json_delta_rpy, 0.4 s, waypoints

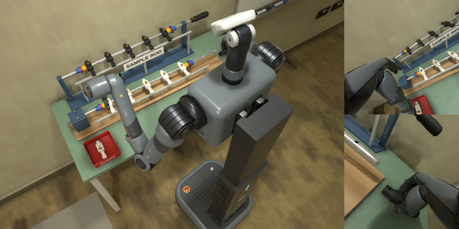R 536 -552 24, 1 -1 -100, 100 -10 1, 29, tips 17 23 124, 25 68 125, 6 68 126, -13 40 66. L 468 337 372, 0 0 -100, -100 0 0, 96, tips 17 13 122, 29 -106 123, 6 -107 125, -18 -107 121. Base. Camera -323 515 1390, 44 -30 -85, -63 -78 -4

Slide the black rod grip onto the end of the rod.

{"right": {"position": {"x": -1.0, "y": 0.0, "z": -1.3}, "rotation": {"roll": 0.0, "pitch": 0.1, "yaw": 0.0}, "grip": 0.12, "thumb": {"thumb_x": 3.9, "thumb_y": 32.3, "thumb_z": -12.3}, "index": {"index_x": -1.1, "index_y": -14.3, "index_z": -5.2}, "middle": {"middle_x": 0.0, "middle_y": -13.1, "middle_z": -6.4}, "ring": {"ring_x": 0.0, "ring_y": 0.0, "ring_z": -3.0}}, "left": {"position": {"x": -0.3, "y": 0.0, "z": 0.1}, "rotation": {"roll": 0.1, "pitch": 0.2, "yaw": 0.0}}, "base": {"forward": -0.1, "left": 0.0, "turn_left": 0.0}}
